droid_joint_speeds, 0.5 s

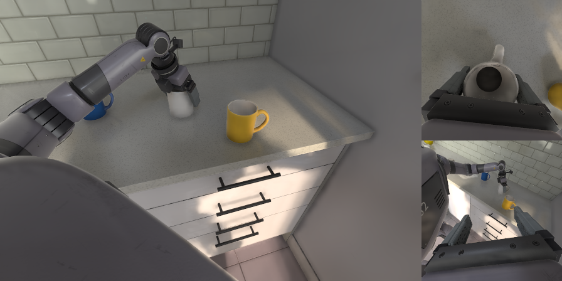R joints 54 31 -6 132 -79 88 -20, 321 -101 282, 17 91 -37, 92 -1 38, 94. L joints 53 58 -33 88 -120 90 20, 543 448 53, 41 4 -91, 9 -100 0, 94. Torso joints 357. Camera 127 48 378, 61 42 -67, 57 -82 0

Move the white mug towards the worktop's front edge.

[0.00, 0.00, 0.00, 0.00, 0.00, 0.00, 0.00, 0.00, 0.04, 0.00, 0.00, 0.00, 0.01, 0.04, 0.00, 0.23, 0.000]
